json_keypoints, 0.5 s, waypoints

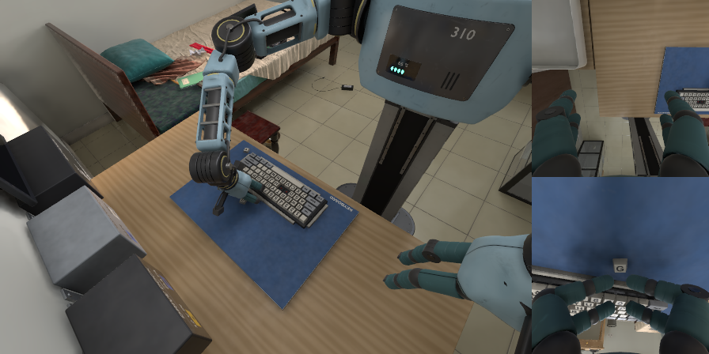R 465 -244 31, -37 -11 -92, 29 -96 0, 13, tips 19 -15 109, 19 14 109, -19 14 109, -19 -14 109. L 524 212 296, 0 0 -100, 0 -100 0, 112, tips 19 66 131, 19 -66 131, -19 -66 131, -19 66 131. Base. Camera 682 110 606, -40 -47 -79, -68 73 -9
{"right": {"points": [509.2, -231.0, 141.2, 459.9, -228.4, 30.7, 469.3, -259.6, 30.5], "thumb": [18.5, -14.5, 108.7], "index": [18.6, 14.2, 108.8], "middle": [-18.6, 14.1, 108.6], "ring": [-18.6, -14.4, 108.5]}, "left": {"points": [523.9, 211.5, 416.1, 523.6, 145.7, 296.1, 523.6, 277.4, 296.1], "thumb": [18.6, 66.1, 131.0], "index": [18.6, -66.1, 131.0], "middle": [-18.6, -66.1, 131.0], "ring": [-18.6, 66.1, 131.0]}, "base": [0.0, 0.0, 0.000]}

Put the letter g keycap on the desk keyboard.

{"right": {"points": [509.1, -229.4, 128.8, 460.5, -228.5, 18.1, 469.3, -257.4, 18.1], "thumb": [18.5, -13.2, 109.3], "index": [18.6, 13.6, 108.9], "middle": [-18.6, 13.5, 108.7], "ring": [-18.6, -13.8, 108.7]}, "left": {"points": [524.2, 211.6, 415.9, 523.9, 145.7, 296.0, 523.8, 277.4, 295.9]}, "base": [0.0, -0.1, 0.000]}
